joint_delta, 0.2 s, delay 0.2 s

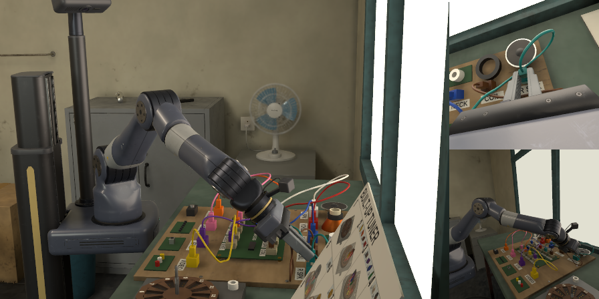R joints 59 62 41 43 51 -69, 539 -571 842, 71 -13 -70, -19 -98 0, 15. Torso joints 353. Base. Camera 334 -1702 1317, 3 98 -22, 100 -4 -2

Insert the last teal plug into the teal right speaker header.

R500511506510488485485 B500500500
